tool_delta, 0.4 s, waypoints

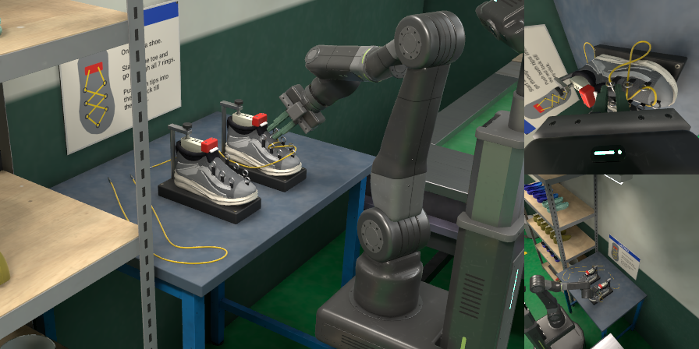R 51 735 1770, -67 72 21, 60 68 -42, 13. Base. Camera 859, 1 44 90, 100 -3 0

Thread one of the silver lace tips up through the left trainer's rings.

R500500500500500500487 B500500500
